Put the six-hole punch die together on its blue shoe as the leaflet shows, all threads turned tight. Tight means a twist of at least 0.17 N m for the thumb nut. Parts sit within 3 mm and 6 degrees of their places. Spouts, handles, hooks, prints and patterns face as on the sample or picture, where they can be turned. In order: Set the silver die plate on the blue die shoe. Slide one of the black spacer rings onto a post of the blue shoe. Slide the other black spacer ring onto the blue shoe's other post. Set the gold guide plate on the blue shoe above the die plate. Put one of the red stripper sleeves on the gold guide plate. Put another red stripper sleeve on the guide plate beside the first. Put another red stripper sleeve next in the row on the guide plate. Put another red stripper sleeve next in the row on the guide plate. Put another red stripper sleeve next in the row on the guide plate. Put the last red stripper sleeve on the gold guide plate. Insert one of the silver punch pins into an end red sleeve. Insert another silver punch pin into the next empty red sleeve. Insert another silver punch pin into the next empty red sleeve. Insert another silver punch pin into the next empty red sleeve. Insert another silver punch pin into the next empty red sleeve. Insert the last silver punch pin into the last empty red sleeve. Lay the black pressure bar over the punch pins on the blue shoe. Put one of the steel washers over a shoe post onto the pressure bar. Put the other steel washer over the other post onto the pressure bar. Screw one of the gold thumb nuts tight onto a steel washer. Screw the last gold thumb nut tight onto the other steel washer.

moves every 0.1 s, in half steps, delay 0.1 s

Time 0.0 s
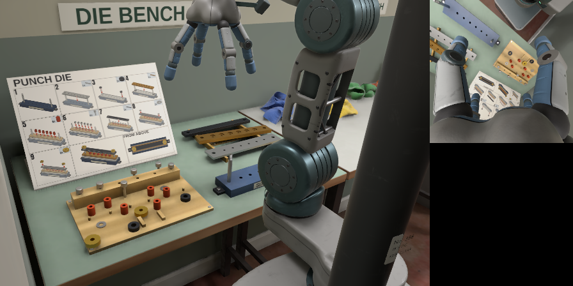C526 R499549438500600500408500460161t500407658i593500658m500593658r407500658e545515392

hold
B505500500
B518500500
B531500500
B534500499
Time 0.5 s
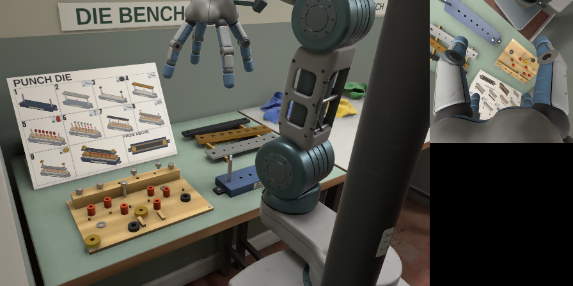C526 R497548442500600500408500460161t500407658i593500658m500593658r407500658e544515395

B526500499
B512500500
hold
hold
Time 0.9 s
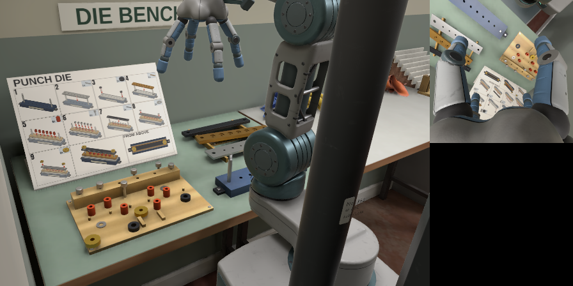C526 R493549451500600500408500460161t500407658i593500658m500593658r407500658e539515405

hold
hold
hold
R500498500t500501500i499500500m500499500r501500500
R500492500t500512500i488500500m500488500r512500500
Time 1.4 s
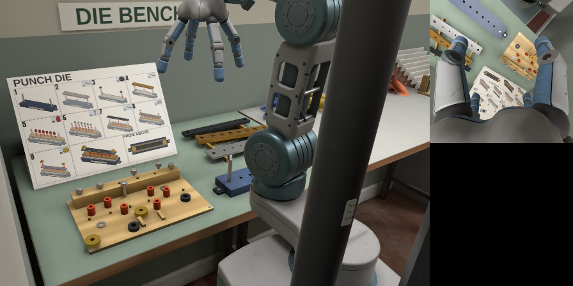C526 R494549451500600500408500460161t500407658i593500658m500593658r407500658e539515405

R502486501
R506484507500502500500t500511499i489500499m500489499r511500499
R511492517500506500500t500511499i490500499m500490499r510500499
R524514534500514500500t500512500i489500500m500489500r511500500
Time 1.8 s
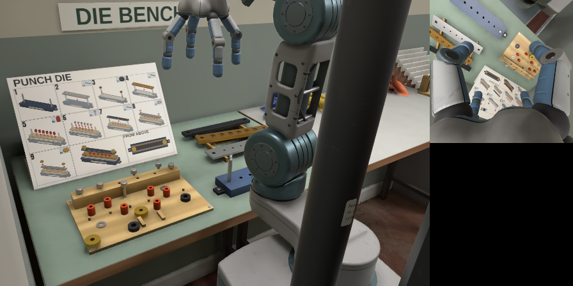C526 R494546451500600500408500460143t500419658i581500658m500581658r419500658e539515406

R536540552500520500500t500512500i488500500m500488500r512500500
R548564567500526500500t500513500i488500500m500488500r512500500
R553578575500528500500t500512500i488500500m500488500r512500500
R555584578500528500500t500512500i488500500m500488500r512500500
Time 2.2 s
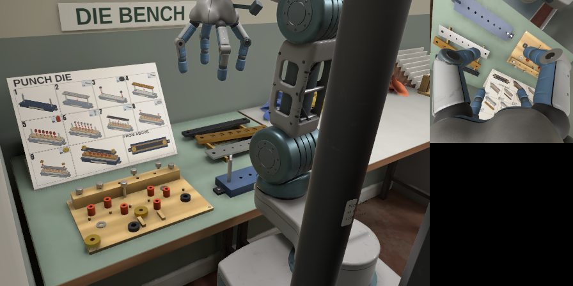C526 R501554461500600500404500473114t500435657i568500658m500568658r432500658e541515407

R555586578502528501500t500505500i488500500m500488500r512500500
R553590577503530499500t500505500i495500500m500495500r505500500
R552592574503530499500t500504500i495500500m500495500r505500500
R552594574502528501500i495500499m500495499r505500499
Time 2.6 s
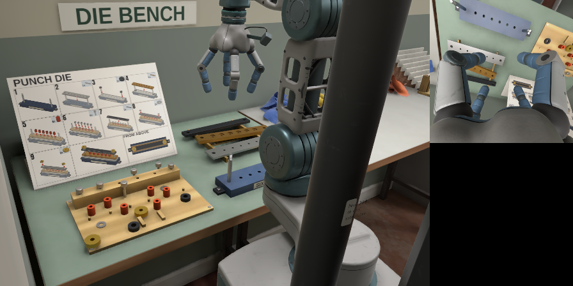C526 R512572477500600499400500494091t500446657i555500658m500555658r445500658e543515413

R550594572502526501500t500512498i481500497m500481497r519500497
R546592566502524501500t500504499i494500499m500494499r506500499
R539586557502522501500t500498501i503500501m500503501r497500501
R528568540502516501500t500494501
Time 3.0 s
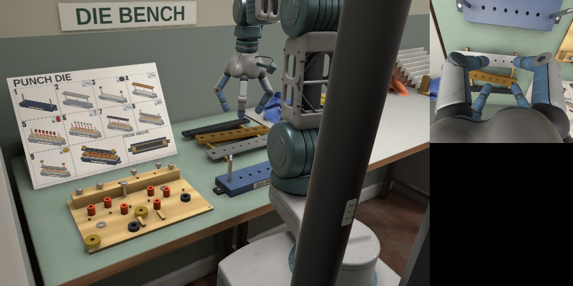C526 R523591492500600499401500513069t500455656i543500656m500543656r457500656e544515424

R515548523503510499500
R505528510
R499514502
R500504500
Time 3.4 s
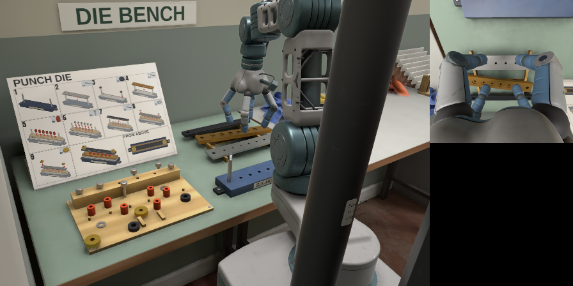C526 R527602498500600500402500521082t500449657i550500658m500550658r450500658e544517431

hold
hold
hold
R500508500
R499522502
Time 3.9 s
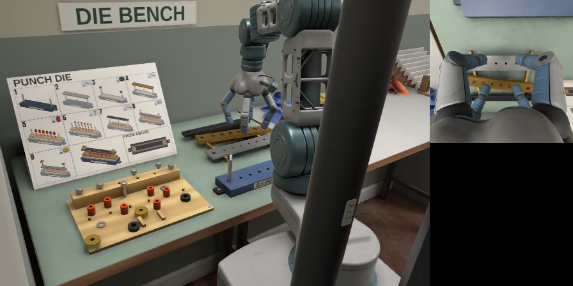C526 R527603498500600500402500521083t500449657i551500658m500551658r449500658e544517430

R499550504
R499572502499500502500
R499572502
R500556500500500500500
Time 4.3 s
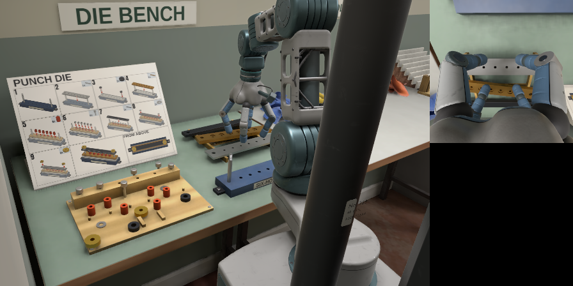C526 R526612498500600500402500521083t500449657i551500658m500551658r449500658e543518434

R500534500
R500516500
hold
hold
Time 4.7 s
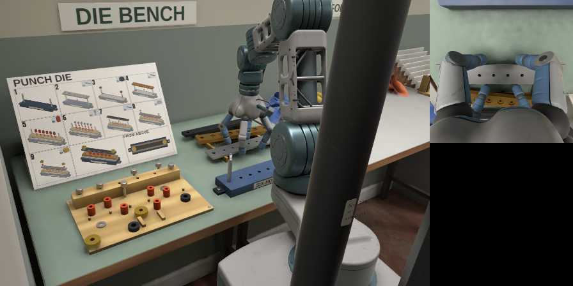C526 R526621498500600500402500521083t500449657i551500658m500551658r449500658e542519438

R500500500
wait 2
Rt500505500i495500500m500495500r505500500
hold
Rt500505500i495500500m500495500r505500500
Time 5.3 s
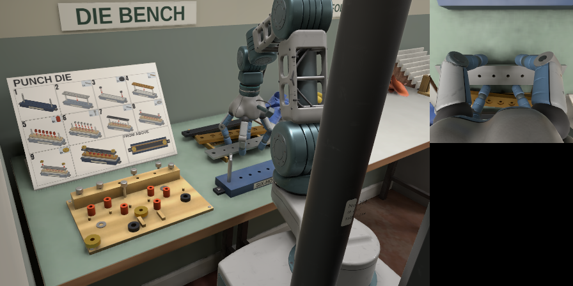C526 R527621498500600500402500521078t500452657i549500658m500549658r451500658e542519438

Rt500505500i494500500m500494500r501500500
Rt500503500i494500499m500494499r506500499
Rt500509498i484500496m500484496r517500496
Rt500515495i475500492m500474492r527500492
Rt500517495i473500491m500473491r528500491
R500494500
R500488500
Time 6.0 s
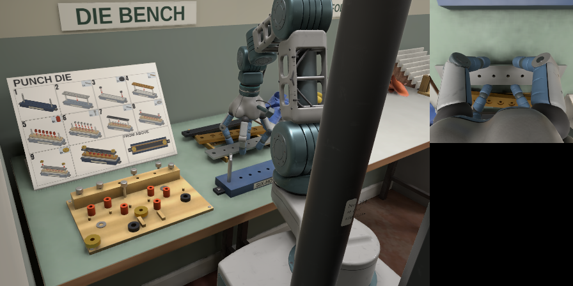C526 R527621498500600500402500521069t500457657i544500657m500544657r456500657e542519438

R502472494r526500491
R504454482
R509442463
R514434443
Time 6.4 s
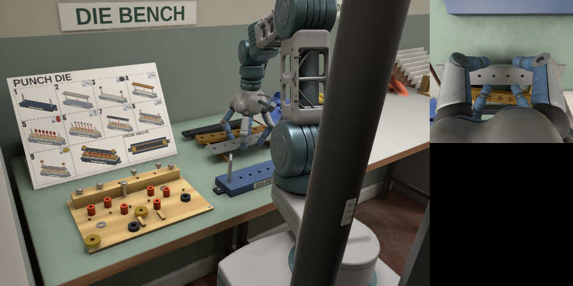C526 R527615496500600500402500521069t500457657i544500657m500544657r456500657e543518434

R519436430
R521442425
R521448420
R521452418
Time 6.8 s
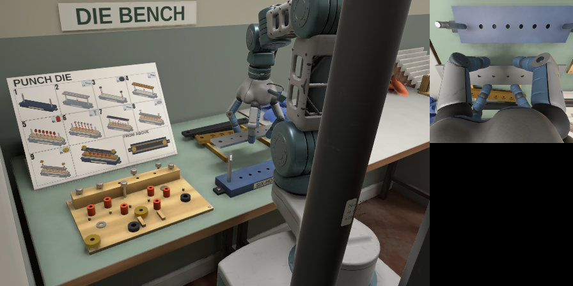C526 R531603481500600501402500521069t500457657i544500657m500544657r456500657e547515417

R522458417e517512408
R521466418
R517482432
R513498454
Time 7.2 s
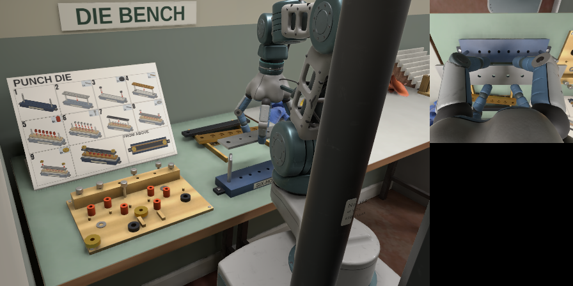C526 R535595465500600501402500521069t500457657i544500657m500544657r456500657e552517397

R506508477
R501508492
R501504498
hold
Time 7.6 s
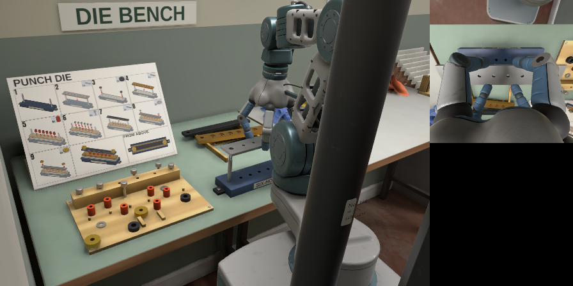C526 R536597460500600500402500521069t500457657i544500657m500544657r456500657e553519391

hold
hold
R498500499
R497504501
R499508502
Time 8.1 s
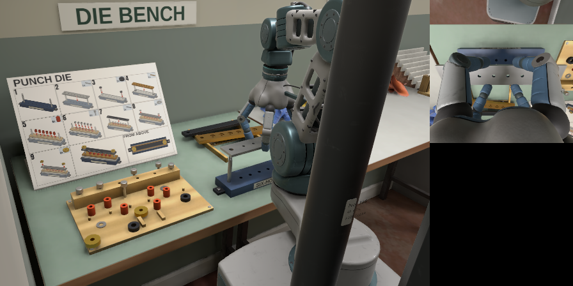C526 R536598460500600500402500521069t500457657i544500657m500544657r456500657e553519391

R500510500
R501514498
R500520500
R500528500
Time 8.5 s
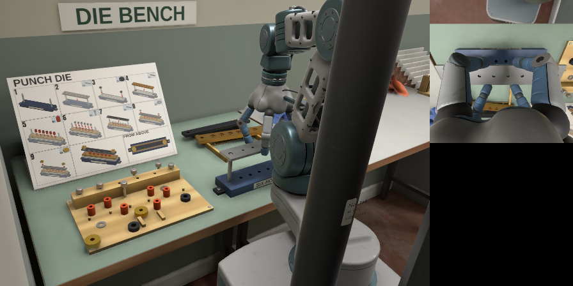C526 R536601460500600500402500521069t500457657i544500657m500544657r456500657e553519392

R500534500
R500546500
R500554500
R501546504e534492540
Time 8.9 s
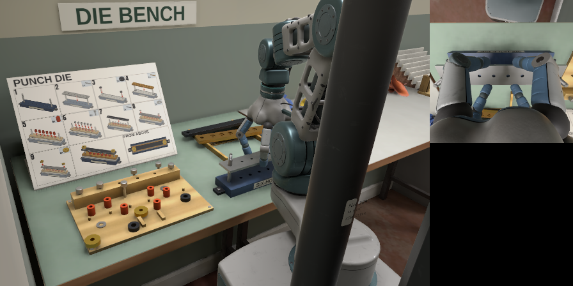C526 R536611460500600500402500521069t500457657i544500657m500544657r456500657e552518395

R499532502e570492547
R502518501e563494536
R499510497e535498521
hold
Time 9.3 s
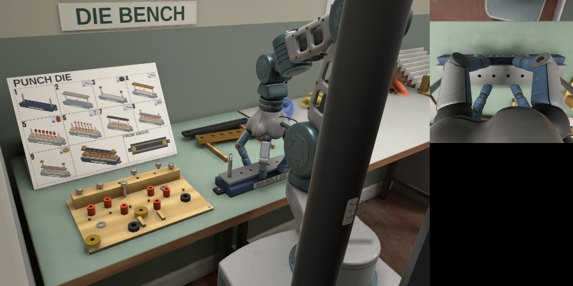C526 R536618460500600500402500521069t500457657i544500657m500544657r456500657e561516403

R500498500
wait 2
R500500500t500515496i480500494m500478493r520500494
Rt500506500i489500499m500484497r511500499
Rt500486505i522500505m500504503r478500505
Rt500463504i558500496m500535504r442500496
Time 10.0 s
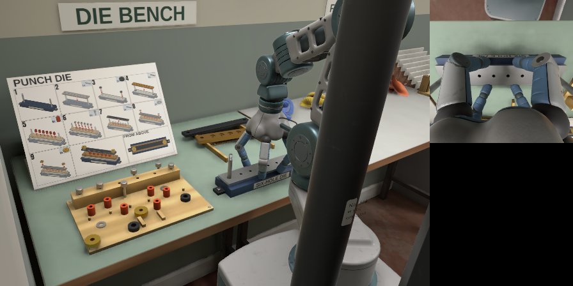C526 R536618460500600500402500521069t500456657i544500657m500544657r455500657e563516404

Rt500460501i574500482m500545500r426500482
Rt500466495i553500482r449500482
R501500498i525500486m500521496
Ri511500492m500510497r488500491
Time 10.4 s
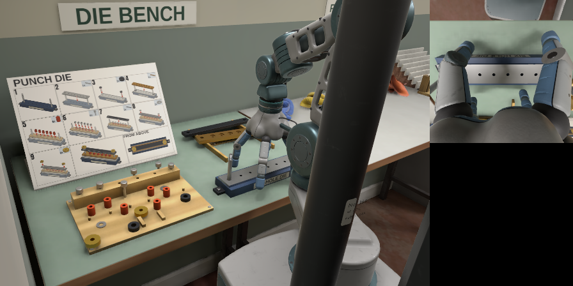C526 R536618460500600500402500521150t500414660i610500649m500583660r390500649e563516404

Ri508500494r491500492
R500498500t500506500i507500494m500496499r493500494
R500490500t500513500m500489499
R498482499t500512500i502500498m500489500
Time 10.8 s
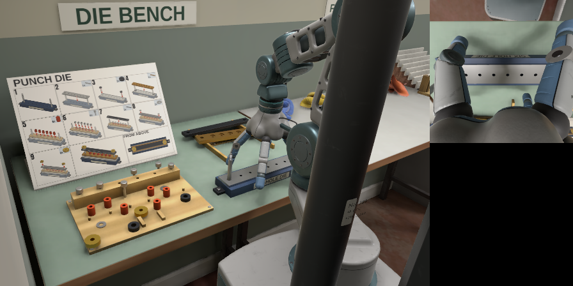C526 R536618460500600500402500521161t500408657i622500640m500591658r377500639e563516404

R488470493t500512500m500489500
R472462483500502500500t500512500m500488500
R443456464500506500500t500512500m500489500
R417458448498508499500t500512500m500489500
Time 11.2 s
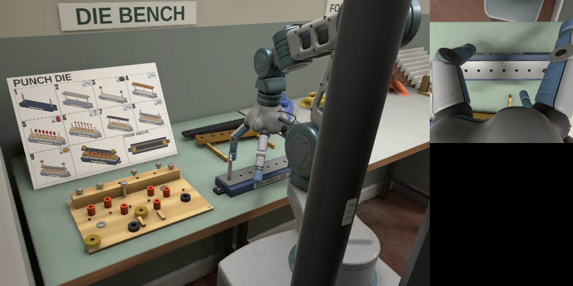C526 R534612458500600500402500521132t500426658i624500638m500577658r376500638e564517400

R399462438498510499500t500512500m500489500
R393468433500510500500t500512500m500489500
R391472430499510502500t500512500m500489500
R391478430497512501500t500512500m500489500
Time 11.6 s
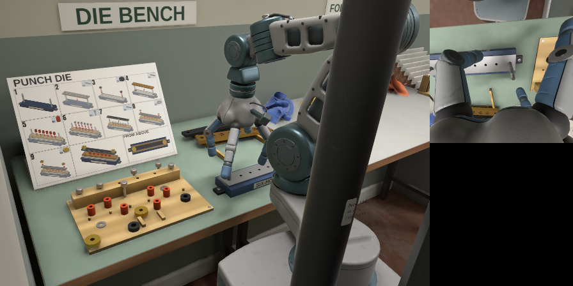C526 R514604447500600501404500528103t500441658i624500638m500563658r376500638e562519396

R394486434497512501500t500512500m500488500
R402496441499508502500t500512500m500488500
R429508455499506502500t500512500m500488500
R457516473t500512500m500487500
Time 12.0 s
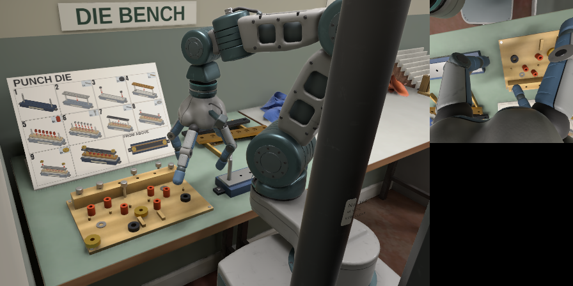C526 R493601433500600501407500536074t500457658i624500638m500549658r376500638e553518398

R481516489t500513500m500487500
R494510498t500513500m500487500
R500506500t500513500m500487500
Rt500506500m500487500
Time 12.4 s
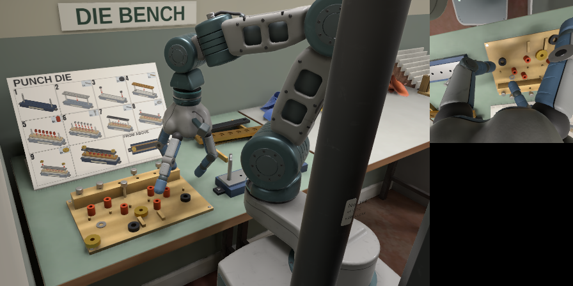C526 R487604429500600500407500537042t500473658i624500638m500534658r376500638e549517399

Rt500506500m500487500
Rt500505499i499500501m500495498r501500501
Rt500511496i496500504m500489494r505500504
R500502500t500503499i500500501m500494498r501500500
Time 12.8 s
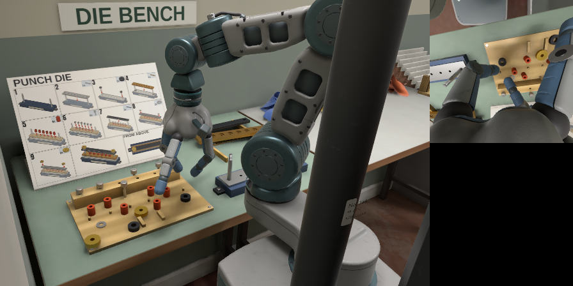C526 R487604429500600500407500537019t500483658i624500638m500520658r376500638e549517399

R500510500t500506497i496500503m500487495r504500503
R499526502t500495502i502500498m500504503r497500498
R499550502t500499500i501500499m500502501r498500499
R497564501500502500500t500495502i503500497m500505503r497500498
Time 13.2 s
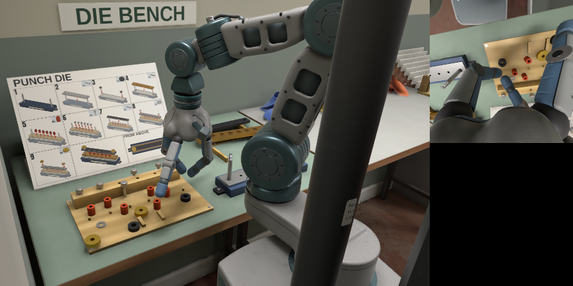C526 R487607429500600500407500537004t500488655i621500640m500511654r379500640e548517399

R497560501m500502502
R500544500i501500499
R502524501
R500510500
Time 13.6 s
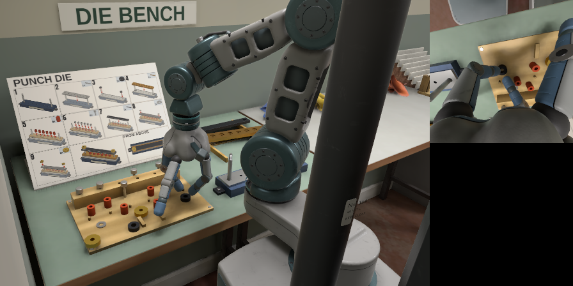C526 R486618429500600500407500538014t500484657i624500638m500516657r376500638e541515402

hold
hold
hold
Rt500504500m500495500
hold
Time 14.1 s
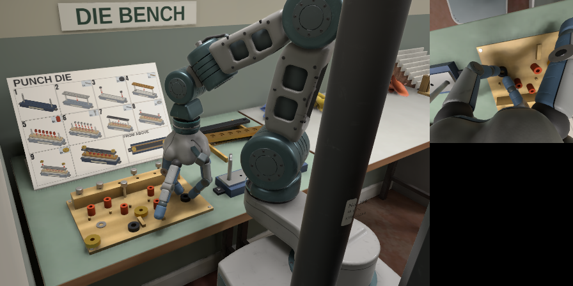C526 R486620429500600500407500538014t500484657i624500638m500516657r376500638e541515402

Rt500504500m500495500
Rt500504500m500495500
Rt500504500m500495500
Rt500499500m500495500
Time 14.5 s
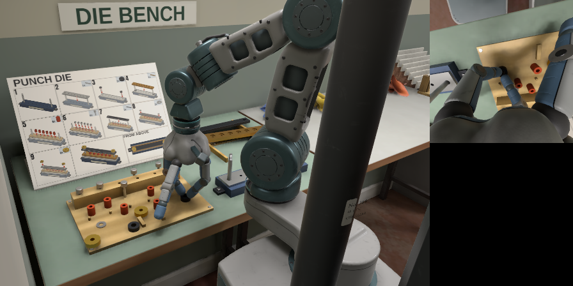C526 R486620429500600500407500538004t500488658i624500638m500511658r376500638e541515402

Rt500504497i499500501m500494496r501500501
Rt500509494i495500504m500487491r504500503
Rt500514492i493500506m500481487r507500506
Ri493500505r507500506
R500496500i493500505r507500505
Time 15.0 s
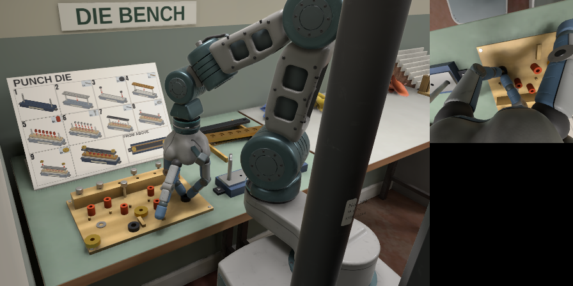C526 R486620429500600500407500538004t500488657i620500641m500510658r379500641e541515402

R500488500i493500505r507500505
R500470500i493500505r507500505
R500444500i493500504r507500505
R505426504i493500504r507500505
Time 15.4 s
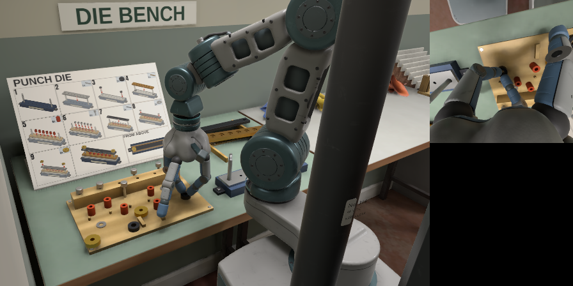C526 R486617429500600500407500538004t500488657i612500647m500510658r388500648e543516401

R519428511500498500500i494500504r507500504
R540436525
R569444544498496499500i496500503r504500502
R591452559499494497500i494500503r504500502
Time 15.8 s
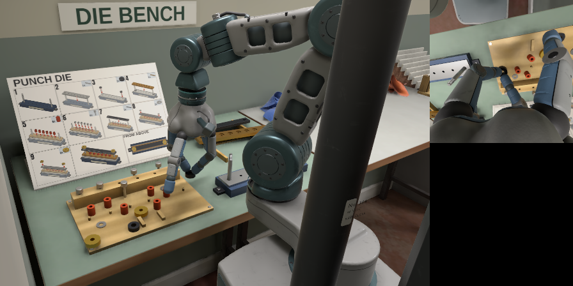C526 R490602432499600500407499537004t500488657i605500652m500510658r396500653e552518398

R606460566501492498500i493500503r505500502
R609466568501492498500
R612472571500492500500
R612478571500492500500
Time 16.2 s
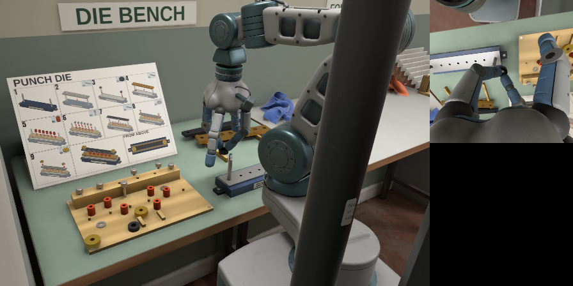C526 R511593445499600500405499532003t500488657i598500655m500510658r401500655e563520395

R614482572501492498500
R614484572501494498500
R614490574501494498500
R612496571501492498500
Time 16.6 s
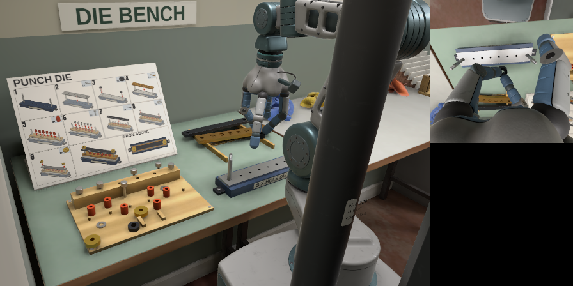C526 R535589460499600499404499527003t500488657i597500655m500510658r402500655e566518395

R607506567501492498500
R591516559501494498500
R563526542
R534528523
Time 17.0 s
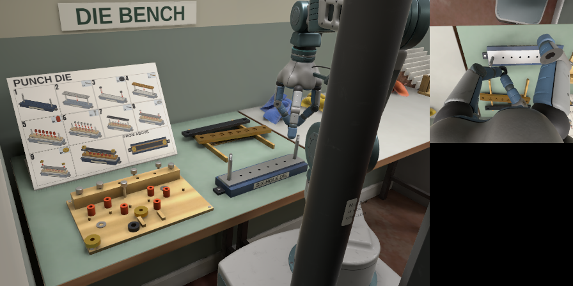C526 R557590473499600499402499522003t500488657i597500655m500510658r402500655e569516403

R512520509
R503510503
R499504502
hold
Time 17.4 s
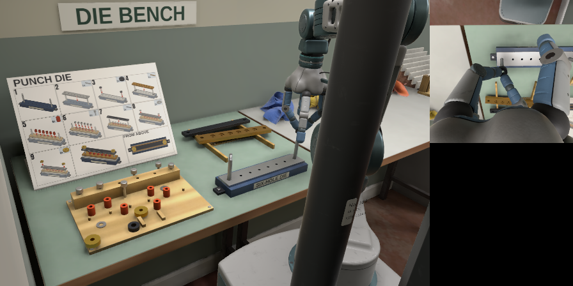C526 R561594476500600499402500521003t500488657i597500655m500510658r402500655e569515406

hold
hold
R498504499
R497508501
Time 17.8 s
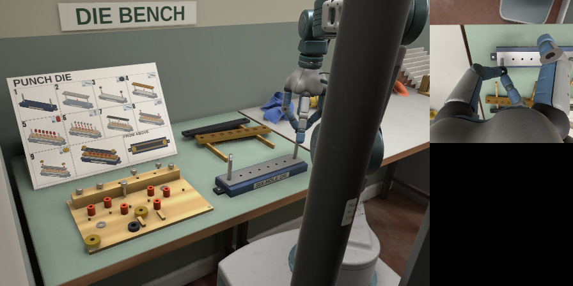C526 R561594476500600499402500521003t500488657i597500655m500510658r402500655e569515406

R497512501
R499512502
R500518500
R500524500
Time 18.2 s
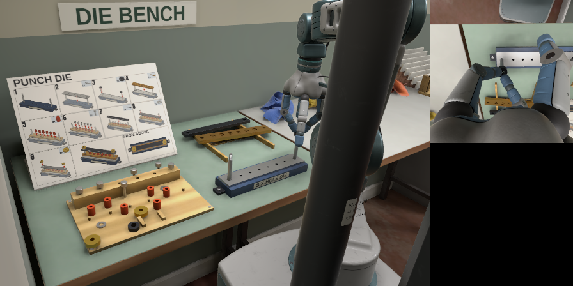C526 R561597477500600499402500521003t500488657i597500655m500510658r402500655e569515407

R500532500
R500538500
R501550498
R501558498
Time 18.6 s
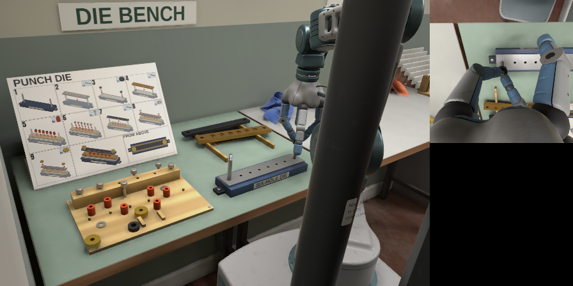C526 R561604477500600499402500521003t500488657i597500655m500510658r402500655e569515409

R499554497
R499544497
R499530496
R499520496
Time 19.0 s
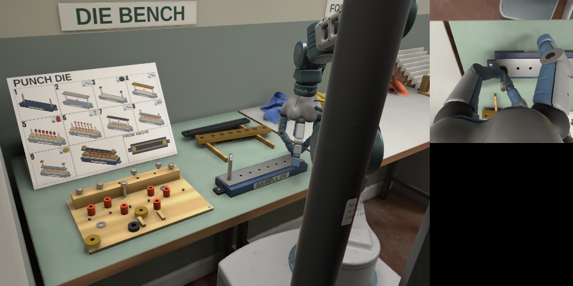C526 R561613477500600500402500521004t500488657i597500655m500510658r402500655e569515413

hold
hold
hold
R500500500500500500500
hold
hold
hold
R500500500
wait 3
R499504497500504500500t500509495m500486492
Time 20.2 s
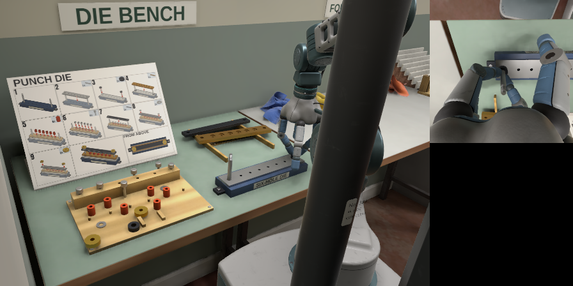C526 R561614477500600500402500521004t500488657i597500655m500511658r402500655e568515414

R499506497500510500500t500503499m500496498
R499506496500512500500t500499500m500501500
R499504496500512500500t500496500m500504500
R499496497t500495500m500504500
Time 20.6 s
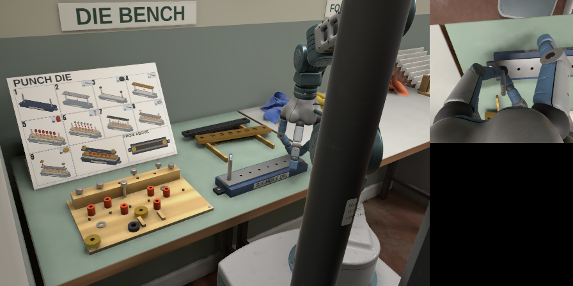C526 R561614477500600500404500528006t500487657i597500655m500512658r402500655e568515414

R499480497t500497500
R500448500t500499500i508500496m500503500r493500496
R500422500i513500493r483500491
R498414499i519500489r482500489
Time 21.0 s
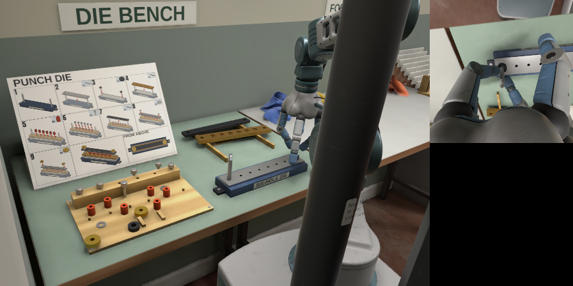C526 R561607476500600500404500530014t500483657i601500653m500516658r398500653e568515411

R491420495r486500490
R470442478498502499500i513500490r491500493
R447466459498504499500i509500493r494500494
R420484441498506499500r495500495
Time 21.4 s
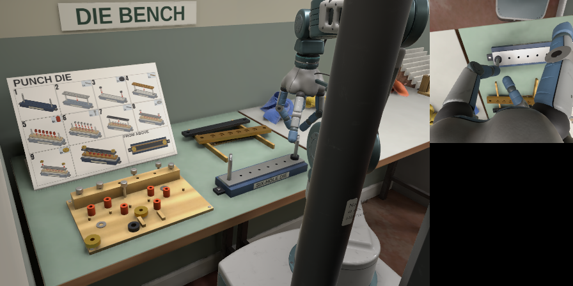C526 R557593473500600500405500531014t500483657i619500642m500517658r381500642e568515404

R403494426500508500500
R395502421500508500500i501500499
R394506418497508501500
R393510420497508501500r499500499
